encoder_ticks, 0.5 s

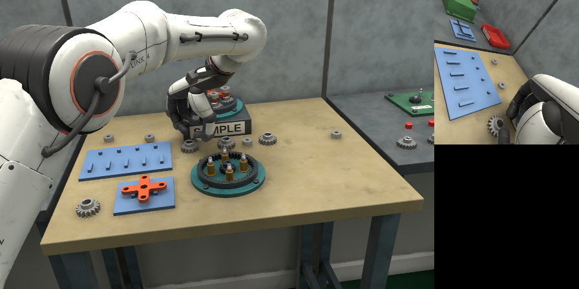R joints 30 44 58 15 84 -110, 740 -225 882, 3 2 -100, 71 70 3, 12, tips 25 43 155, 25 91 156, 9 62 105, -14 57 94, -30 56 85. Torso joints 363. Base. Camera -70 -291 1289, 88 1 -47, -2 -100 -6
2387,2543,2708,2222,3009,797,12,25,43,155,25,91,156,9,62,105,-14,57,94,-30,56,85,363,0,0,2048

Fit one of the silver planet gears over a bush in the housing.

2385,2540,2720,2228,2999,796,12,25,43,155,25,90,156,8,62,105,-14,57,94,-30,56,85,363,0,0,2048
